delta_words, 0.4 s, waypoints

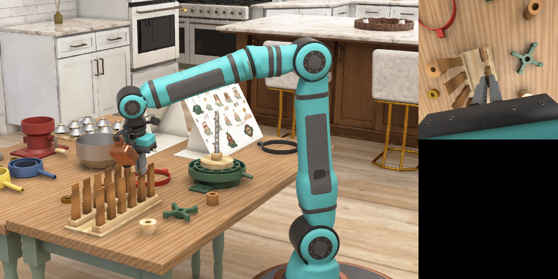R -211 662 1950, 9 98 15, 88 0 -48, 8. Camera 798, 0 28 96, 100 0 0

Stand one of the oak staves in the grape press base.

R up 7 close 7
